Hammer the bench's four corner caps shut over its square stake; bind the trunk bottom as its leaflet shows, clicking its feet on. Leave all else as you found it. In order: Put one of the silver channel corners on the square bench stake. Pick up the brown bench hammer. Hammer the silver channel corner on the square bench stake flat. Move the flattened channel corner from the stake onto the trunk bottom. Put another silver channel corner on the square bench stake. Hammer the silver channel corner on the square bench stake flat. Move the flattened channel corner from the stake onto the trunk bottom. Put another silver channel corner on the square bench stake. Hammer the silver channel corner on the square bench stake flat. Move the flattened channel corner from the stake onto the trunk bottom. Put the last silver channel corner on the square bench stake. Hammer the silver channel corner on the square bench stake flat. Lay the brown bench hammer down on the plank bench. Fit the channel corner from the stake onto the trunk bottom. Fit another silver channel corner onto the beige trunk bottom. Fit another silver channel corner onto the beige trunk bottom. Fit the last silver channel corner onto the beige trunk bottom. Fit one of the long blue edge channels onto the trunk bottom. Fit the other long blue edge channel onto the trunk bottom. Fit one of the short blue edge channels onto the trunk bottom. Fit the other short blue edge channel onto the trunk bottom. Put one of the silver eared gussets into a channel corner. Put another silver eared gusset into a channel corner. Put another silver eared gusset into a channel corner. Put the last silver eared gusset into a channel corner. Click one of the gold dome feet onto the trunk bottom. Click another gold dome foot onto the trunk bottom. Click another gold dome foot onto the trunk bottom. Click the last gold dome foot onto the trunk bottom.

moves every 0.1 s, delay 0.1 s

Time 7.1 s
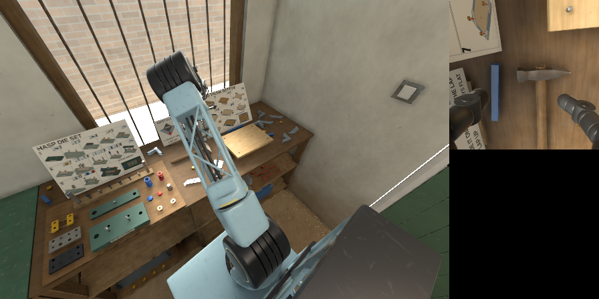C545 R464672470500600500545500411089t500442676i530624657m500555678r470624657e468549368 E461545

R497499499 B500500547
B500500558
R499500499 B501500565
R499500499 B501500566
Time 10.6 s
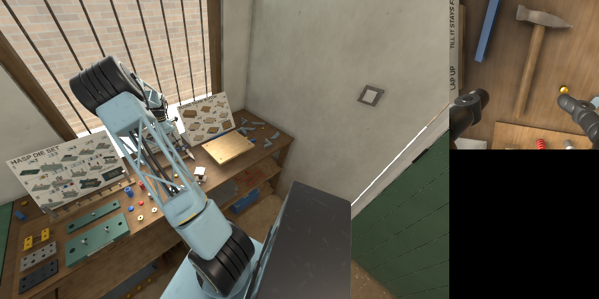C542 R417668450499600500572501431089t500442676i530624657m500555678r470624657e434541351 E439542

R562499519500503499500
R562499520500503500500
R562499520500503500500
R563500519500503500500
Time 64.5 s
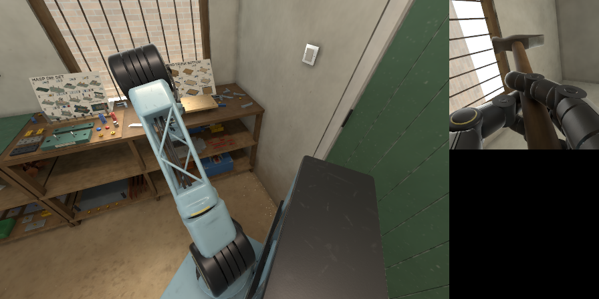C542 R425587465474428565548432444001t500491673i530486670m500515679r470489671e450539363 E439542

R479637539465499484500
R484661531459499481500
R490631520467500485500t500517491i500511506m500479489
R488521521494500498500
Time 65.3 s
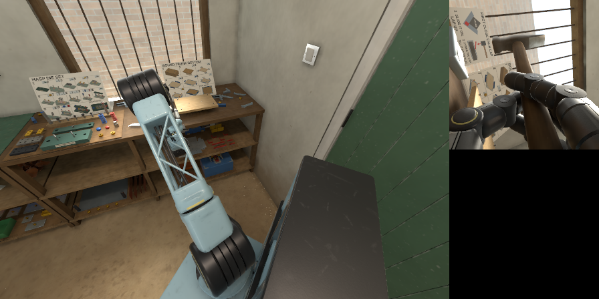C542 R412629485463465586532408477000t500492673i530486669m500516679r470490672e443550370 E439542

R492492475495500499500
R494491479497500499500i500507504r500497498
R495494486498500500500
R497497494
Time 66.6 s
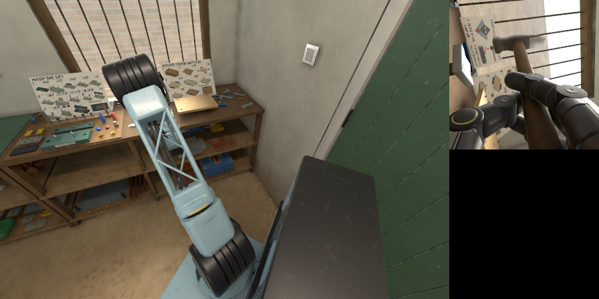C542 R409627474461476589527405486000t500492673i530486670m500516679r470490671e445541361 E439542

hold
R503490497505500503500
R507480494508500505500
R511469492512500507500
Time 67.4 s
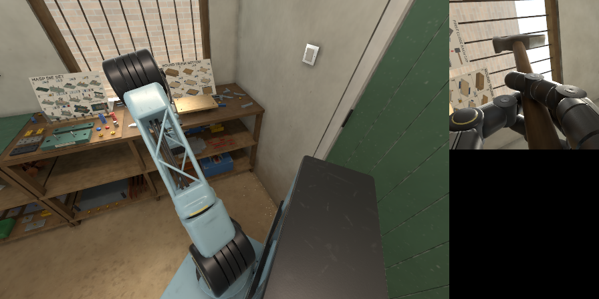C542 R416608469465454582536413466000t500492673i530486670m500516679r470489671e448538360 E439542

R519445486522501511500
R516453488519500510500t500519489i500509505r500497499
R514461490516500509500
R511470492513501507500
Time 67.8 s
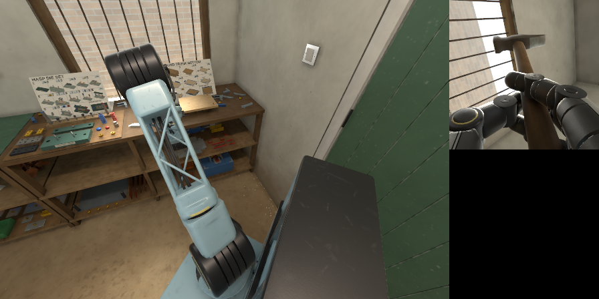C542 R425586463473430566546430445000t500492673i530486670m500516679r470489671e451535358 E439542

R506482497509501505500
R498509506501500501500
R490540517491499497500
R482589531478499491500
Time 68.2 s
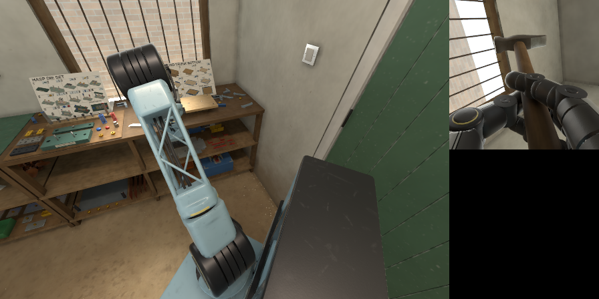C542 R424589465473430566546430445000t500493673i530486670m500516679r470488671e450538361 E439542

R479627540467499485500
R482657534460499481500
R488654522461500482500
R489558519485500494500
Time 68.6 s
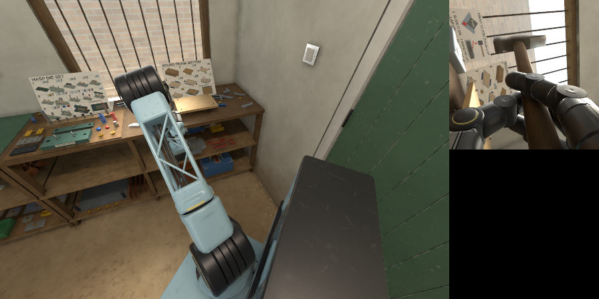C542 R417647479461478589525404487001t500493673i530487671m500517679r470488671e442556374 E439542

R486445525512500508500t500517490i500503501m500481492r500502501
R487416513516500509500
R491451493506500504500i500507504m500484493r500499500
R490488478497499499500
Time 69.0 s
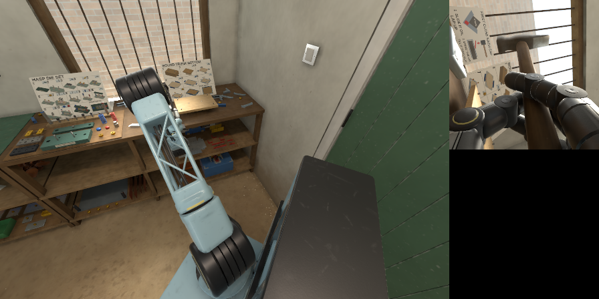C542 R412629483462467587530407478000t500494672i530485669m500517679r470490672e443550370 E439542

R490494475495499498500i500507505r500497499
R492492478496500499500
R493494483498500500500
R496496491500500501500
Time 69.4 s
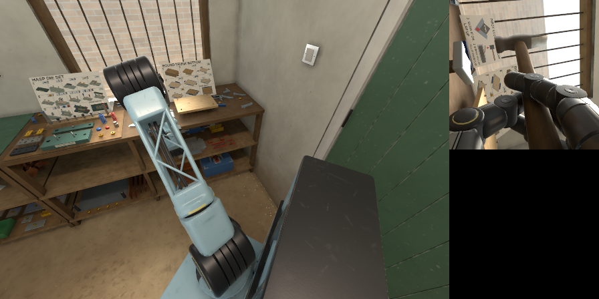C542 R409628475461475589526405485000t500494672i530485669m500516679r470489672e444543363 E439542

Rt500517490i500508504m500484494r500497498
hold
hold
R493491509
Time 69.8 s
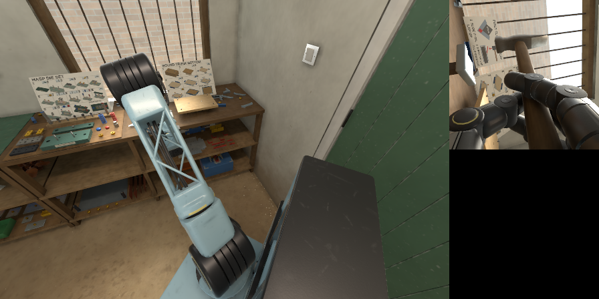C542 R409628473460477589525404486000t500494672i530485669m500516680r470489671e445541360 E439542

R484482519501499503500
R475471530500498502500
R469463536500497501500i500509506
R461451543499496499500
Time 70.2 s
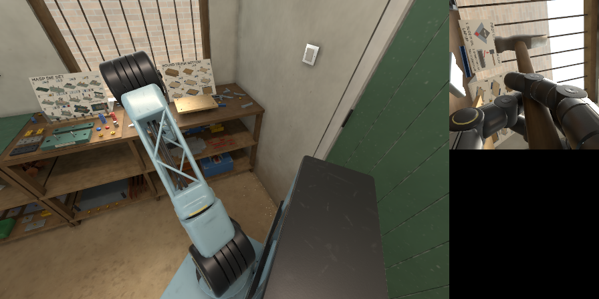C542 R401620482459478589525404488000t500494672i530485669m500516680r470488671e445539359 E439542

R457442546498496497500
R458436543496497496500
R463439537494497495500
R469444530493498493500
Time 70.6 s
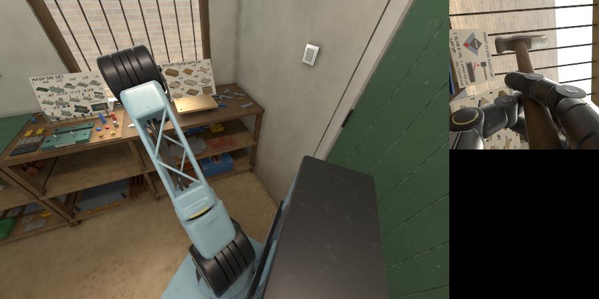C542 R382595502453489587518402497000t500494672i530486670m500516680r470488671e449534355 E439542

R477450524492499492500
R484459517491500491500
R491465512490501490500
R500475506488503488500
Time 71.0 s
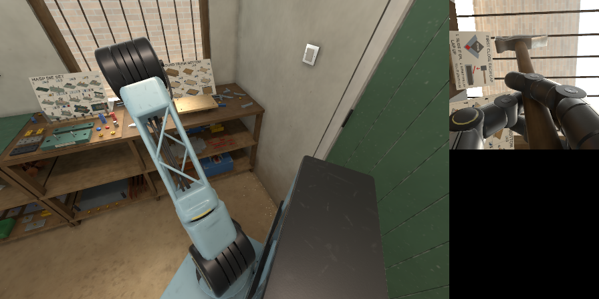C542 R375581510452506588504400509000t500494672i530486670m500516680r470488671e451531352 E439542

R506484501487504487500
R511494494486504487500
R511503488485504486500t500518490m500485494r500497498
R502512474484502485500
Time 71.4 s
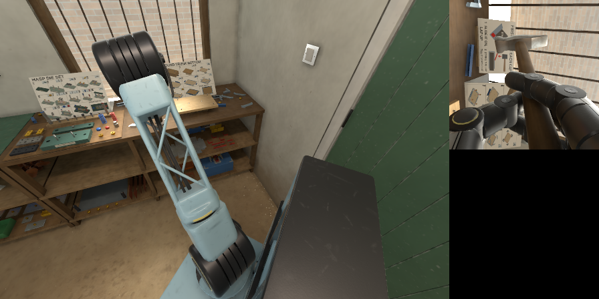C542 R377577509461534586484406529000t500494672i530486670m500516680r470488671e453528349 E439542

R490520460483499484500
R488528450481498483500e496495492
R496532445479499482500e495497493
R505534440478501481500t500518489r500499500e493497492
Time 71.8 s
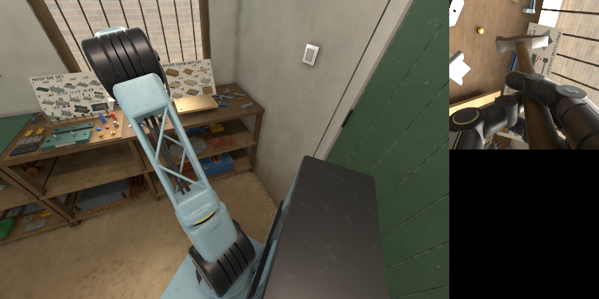C542 R376590490476567570458428555000t500494673i530486670m500517680r470487669e452526343 E439542

R511535435478502481500e490498491
R516533434478506482500e488499492
R519530437479509484500e487500493
R519522445483509487500e488501495
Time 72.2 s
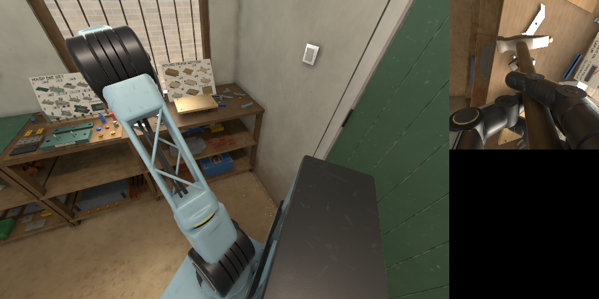C542 R381602467498587550448457573000t500494672i530487671m500517680r470487670e449525339 E439542

R518517454486508489500e490501497
R514510466490506491500e492502500
R509506476493503493500i500506503m500483493e493502502
R505503487e494502503
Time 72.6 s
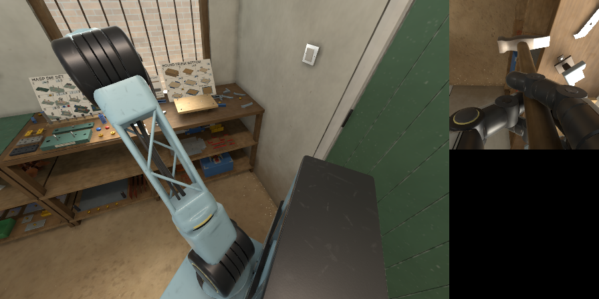C542 R389609449517593532450480584000t500495672i530488671m500518680r470487670e446525336 E439542

Re497503504
hold
R500498499499500500500
hold
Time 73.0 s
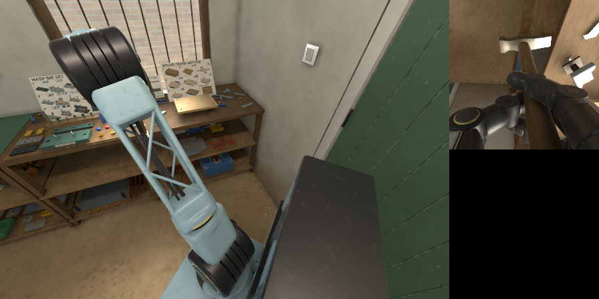C542 R389610448518593531450482585000t500495672i530488671m500519680r470486670e446525336 E439542

R500499499499500499500t500516490i500505502m500481492r500501500
hold
hold
R500497500
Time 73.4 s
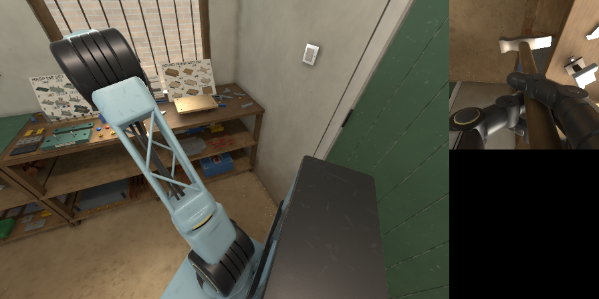C542 R389610447519594530449484585000t500496672i530488671m500519680r470487670e445525336 E439542

hold
B502500499
B508500498
B518500496
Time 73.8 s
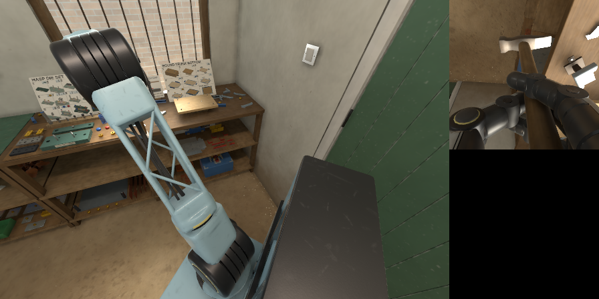C542 R389610447519594530449483585000t500496672i530488671m500519680r470488670e445525336 E439542

B529500494
B538500491
B546499489
B554499488
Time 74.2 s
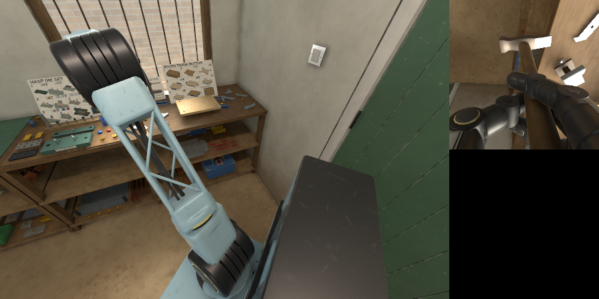C542 R389610447519594530449483585000t500496672i530488671m500519680r470488670e447525335 E439542

B561499488
B566499487
B570499486
B572499485
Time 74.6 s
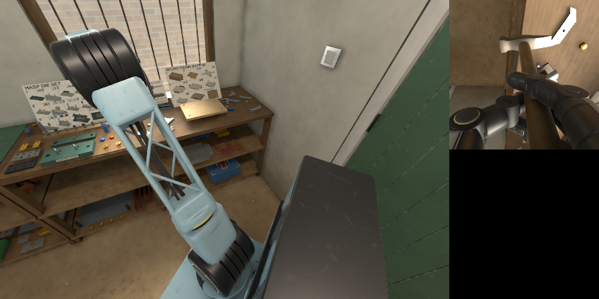C542 R389610447519594530449483585000t500496672i530488671m500519680r470488670e448525334 E439542

R499498499500500500500 B573499485
R501498500 B572499485
B570499486
B566499486
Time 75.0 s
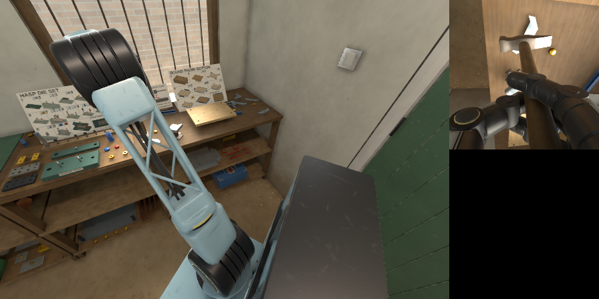C542 R390610447520594530449484585000t500496672i530488671m500519680r470488670e445525336 E439542

B561499487
B555499489
B548500491
B539500493
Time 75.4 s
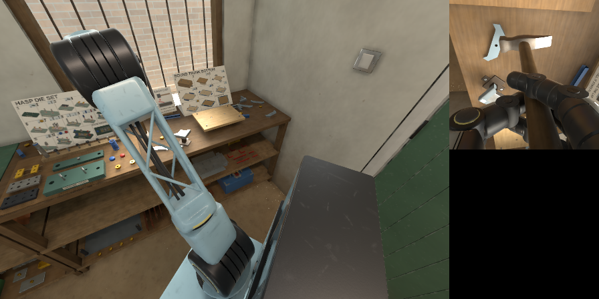C542 R390610447520594529449484585000t500496672i530488671m500519680r470488670e447525335 E439542

B530500493
B520500494
hold
hold
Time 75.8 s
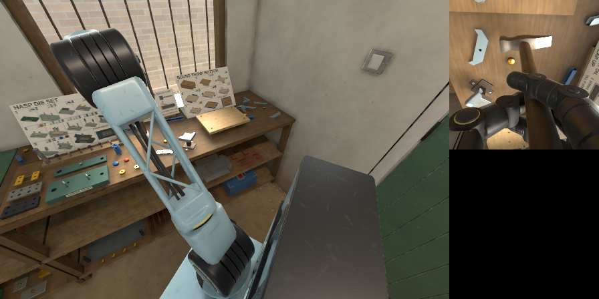C542 R390610448520594529449484585000t500496672i530488671m500519680r470488670e446525336 E439542

hold
hold
hold
hold
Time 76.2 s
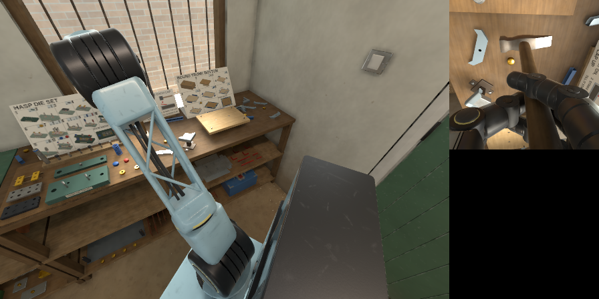C542 R390610447520594530449484585000t500496672i530488671m500519680r470488670e445525337 E439542

hold
hold
R499509498499500499500
R497520498498500497500
R496525498497500496500
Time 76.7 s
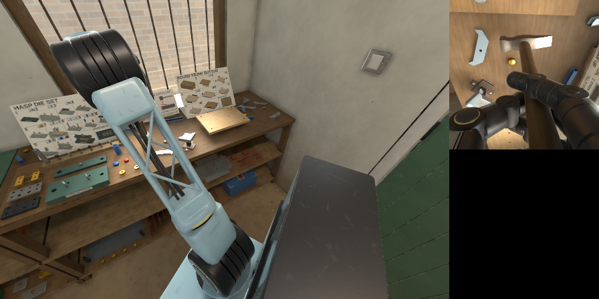C542 R389614447522594528449486585000t500496672i530488671m500519680r470488670e443527338 E439542

R497521498498499497500
R499516498
R499513498499500500500
R500510500499500501500
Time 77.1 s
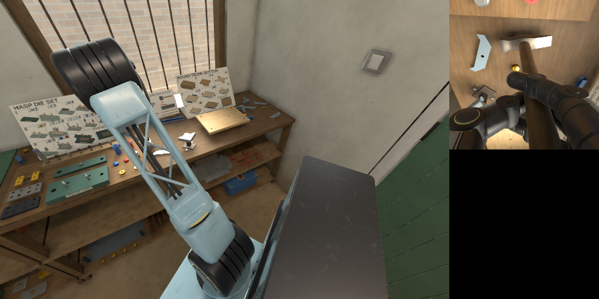C542 R388622447524593526448489585000t500496672i530488671m500519680r470488670e441529339 E439542

R501507500498500503500
R502503500497499507500
R502500500495499510500
R502500501493499512500
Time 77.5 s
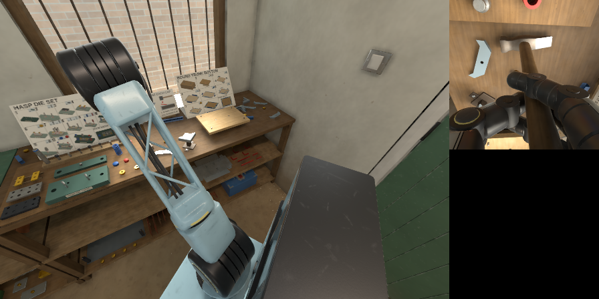C542 R389625447517596522448490585000t500496672i530488671m500519680r470488670e443529342 E439542

R501500501493499513500
R502500501493498512500
R502501501494499511500t500512493i500503502m500485494
R500500500496499507500t500504498i500501500m500494498
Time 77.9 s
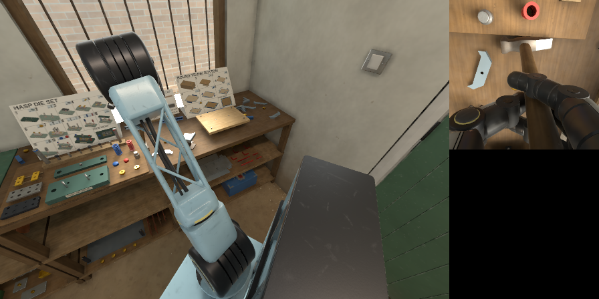C542 R389626447504599514448490585000t500496672i530489671m500519680r470488670e449528344 E439542

Rt500499500i500500499m500500501
R497500498498500503500i500501500m500501500r500501500
Rt500499500i500502501r500502500
R501500500499500502500i500503501
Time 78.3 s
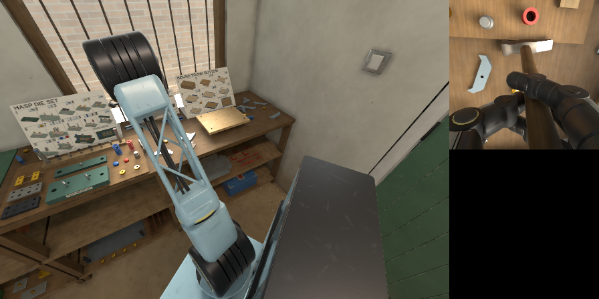C542 R389626447500599512448490585007t500493673i530488670m500523682r470488670e451527346 E439542

Rt500498500i500506502m500500499r500504501
Rt500491501i500517505m500501498r500513504
Rt500483502i500529506m500503496r500523506
R500500500t500479502i500538506m500505495
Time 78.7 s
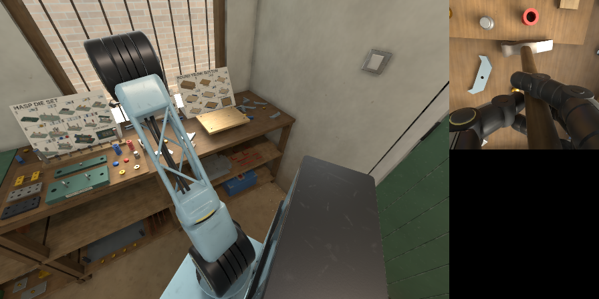C542 R389626447500599512448490585014t500489673i530497672m500526681r470497672e451527346 E439542

Rt500482502i500532504m500507496r500524504
Rt500486502i500537503m500507497r500520503
Rt500489501i500524501m500509498r500520502
Rt500494500i500504501m500508499r500512501
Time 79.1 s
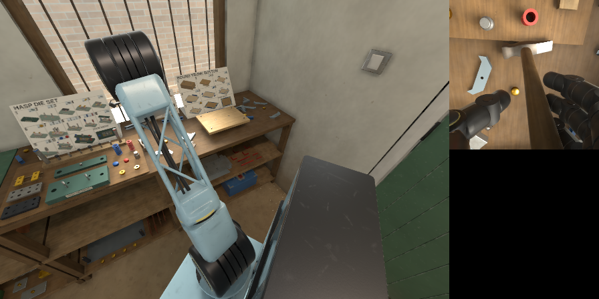C542 R389626447499599511448490585045t500468676i530537677m500536676r470524678e452527346 E439542

Rt500496500i500494501m500503501r500508500
Rt500495500i500495501m500503502r500508500
Rt500492500i500502500m500505502r500511500
Rt500490500i500507500m500508501r500515499
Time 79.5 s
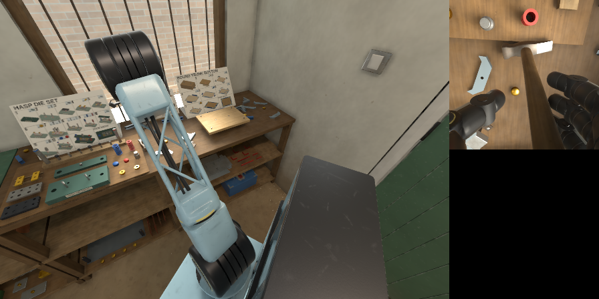C542 R389626447499599511448490585059t500461676i530538678m500543677r470538678e452527346 E439542

Rt500488500i500510500m500510501r500517499
Rt500492500m500506500r500514499
hold
Rm500499500
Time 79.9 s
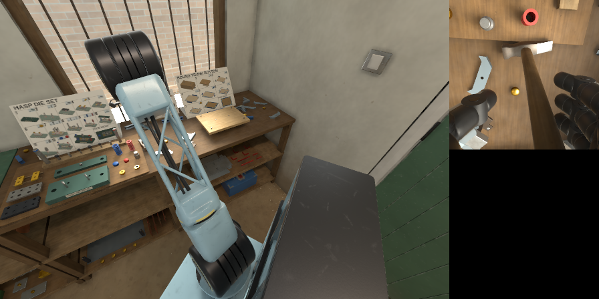C542 R389626447499599511448490585077t500451676i530547678m500551678r470554677e452527346 E439542

Rm500498500r500500501
Rm500497500r500498501
Rr500496501
Rr500495500
Rm500499500r500495500
Rr500495500
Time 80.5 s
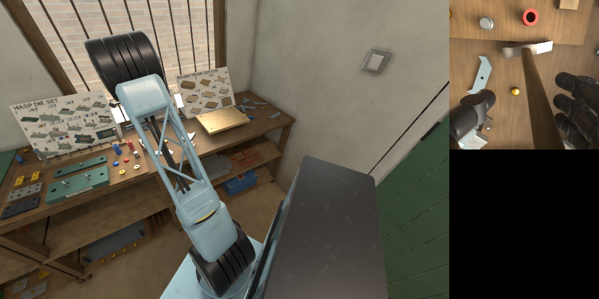C542 R389626447499599511448490585075t500450676i530547678m500549678r470552678e452527346 E439542

Rr500495500
R500501500
R499502499
hold
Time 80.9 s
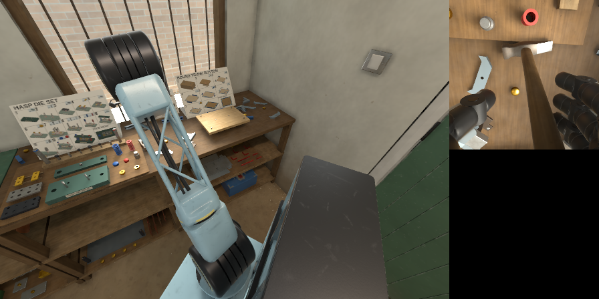C542 R389626447499599511448490585075t500450676i530548678m500549678r470548678e452527346 E439542

hold
Rr500499501
Rr500500501
R500500501501499501500t500503500i500496500m500496500
R498499504504497502500t500507500i500493500m500493500
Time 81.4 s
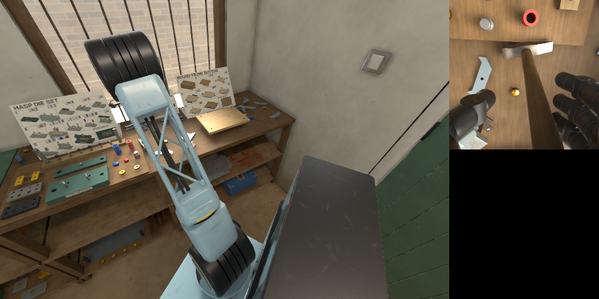C542 R389626447499599512448489585074t500451676i530547678m500548678r470547679e452527346 E439542

R496499505506496504500t500510500i500490500m500490500r500500499
R495498504507496504500t500506500i500495500m500495500
R497498503506497503500t500505500i500495500m500495500
Rt500501500i500499500m500499500
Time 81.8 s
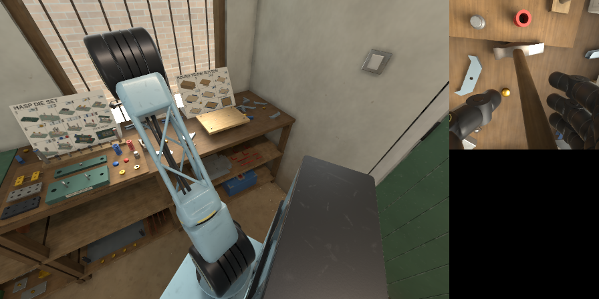C542 R387626449494598519445481581059t500458676i530539678m500540678r470547678e453525344 E439542

Rt500505499i500497500m500497500r500496500
Rt500506499i500497500m500497500r500495500
Rt500501500i500499500m500499500r500499500
Rt500501500i500499500m500498500r500498500
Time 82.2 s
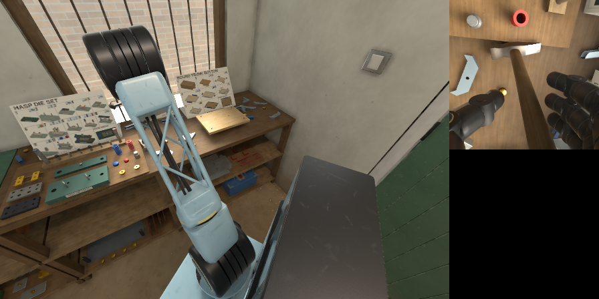C542 R387625449493598521444479580051t500463675i530536678m500537678r470544678e454524343 E439542

Rr500495500
Rr500495500
Rr500495500
R501500501502500499500t500503500i500497500m500496500r500495500
R502501504506501497500r500495500
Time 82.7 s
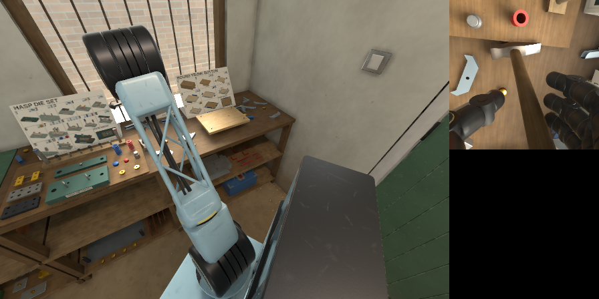C542 R387626449493598521444479580050t500462676i530536678m500536678r470539678e454524343 E439542

R502501505509501495500i500497500r500495500
R503501505509501495500t500501500i500499500m500499500r500499500
R502500503507501496500t500506499i500497499m500497499r500498499
Rt500500501i500499500m500501500r500498500
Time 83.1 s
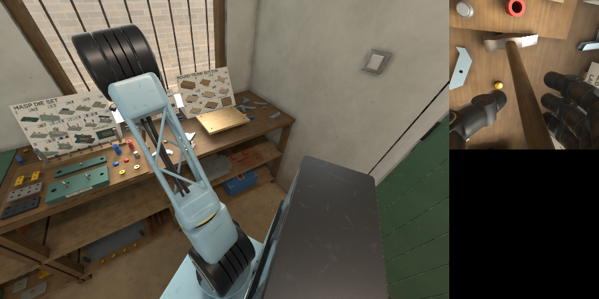C542 R388626451499595531444474579044t500465675i530533678m500532678r470535678e451524339 E439542

Rt500499500m500501500
hold
Rt500503500i500497500m500497500r500498500
Rt500508500i500493500m500493500r500495500
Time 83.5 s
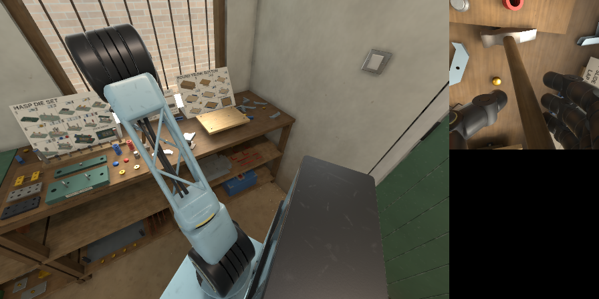C542 R388626452500594533444473578044t500465676i530532678m500532678r470533678e451524339 E439542

Rt500511500i500490500m500490500r500492500
Rt500504500i500495500m500496500r500490500
Rt500505500i500495500m500495500r500496500
Rm500501500r500496500
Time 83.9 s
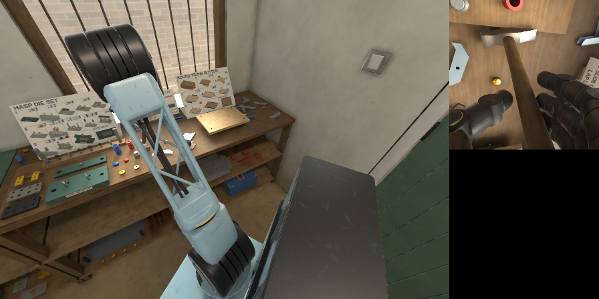C542 R388626452500594533444473578029t500474676i530524678m500526678r470524678e451524339 E439542

Rt500505498i500497499m500497499r500499499
Rt500512496i500494498m500493498r500495498
Rt500517493i500492497m500489497r500492497
Rt500510497i500496499m500493498r500496499
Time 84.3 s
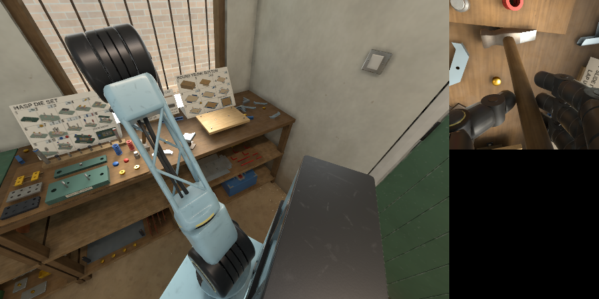C542 R388626452500594533444473578022t500479674i530519677m500524678r470521677e450524339 E439542

Ri500497500m500491498r500497500
Rt500509497m500490498r500499501
hold
Rt500508498
Rt500506498i500501500m500493498r500500501
R500500501498499500500t500509497i500500499m500491497r500499500
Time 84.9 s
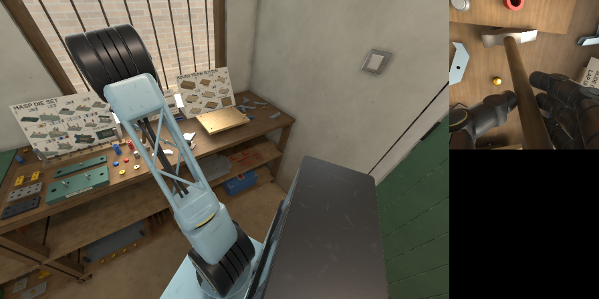C542 R388626452500594533444473578021t500480675i530515676m500524678r470519677e450524339 E439542

R500499501492497500500t500508497i500500499
R500499502487496500500t500509497i500499500m500490497
R501499503484496500500
R501499503484495500500t500507498r500498500
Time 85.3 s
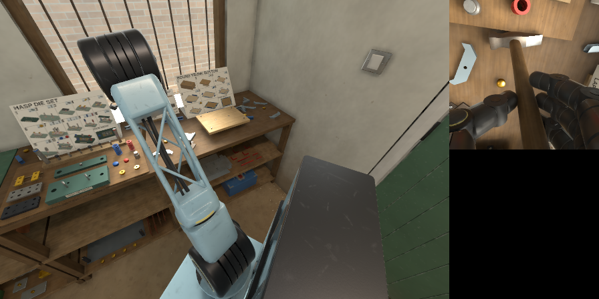C542 R388625452500598518440485578020t500481674i530514676m500524678r470518677e451528347 E439542

R501500503484495500500
R501500502488496500500t500506498
R500499501492498500500t500506498i500501501m500492498
R500497500t500504499r500501500
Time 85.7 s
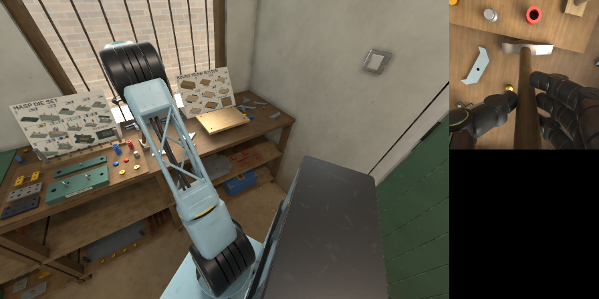C542 R388625452500600503435498576021t500480675i530514676m500524678r470516677e450533355 E439542

R500496500498500500500t500503499i500502501m500493498
R501495500r500502500
R500495500t500502499
R500495501i500502501m500494499r500502501
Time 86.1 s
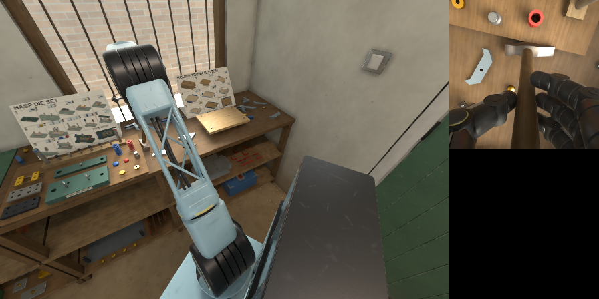C542 R388624452500600500435500576022t500480675i530516677m500524679r470517677e450534357 E439542

R500495500m500493498
R501494500t500504499i500501500
R501492500
R500493500
